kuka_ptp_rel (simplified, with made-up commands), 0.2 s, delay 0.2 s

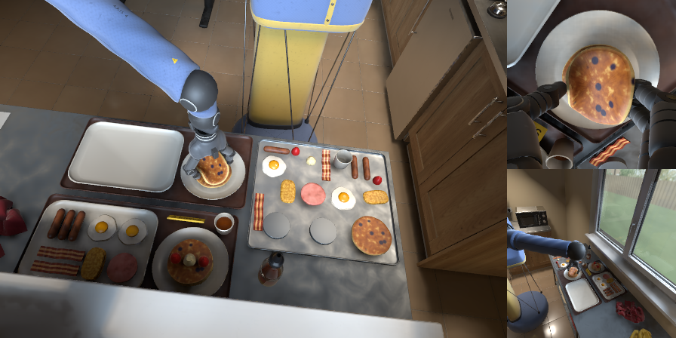R joints 97 52 -122 120 -64 -9 30, 597 -308 56, -1 1 -100, -57 82 2, 72, tips 0 -48 176, 15 46 178, -15 46 178. Torso joints 752. Base. Camera 1116 -227 938, -51 6 -86, -1 100 7

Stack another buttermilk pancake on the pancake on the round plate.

PTP_REL {A1 -0.28, A2 -0.13, A3 0.00, A4 0.10, A5 0.12, A6 -0.29, A7 0.20}
GRIP(106.7)
SET_thumb({thumb_x 0.0, thumb_y -8.8, thumb_z -0.5})
SET_index({index_x 0.0, index_y 3.9, index_z 0.5})
SET_middle({middle_x 0.0, middle_y 4.5, middle_z -0.3})
